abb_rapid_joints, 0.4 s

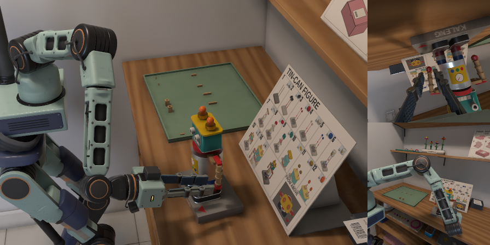R joints 55 64 -28 90 106 92 33, 439 -472 111, 95 15 -26, -16 99 -1, 31. Torso joints 344. Base. Camera 222 -1551 1012, 14 83 -54, 98 -18 -4
MoveAbsJ [54.6,64.4,-28.3,90.0,105.9,92.3,33.2], vmax, fine, tool0;
g_MoveTo 30.8;
Set_torso [344.3];
Set_base [0.0,0.0,0.0];

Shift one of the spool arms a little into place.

MoveAbsJ [54.2,64.2,-28.2,90.6,106.3,91.7,32.9], vmax, fine, tool0;
Set_base [-0.1,0.1,0.0];
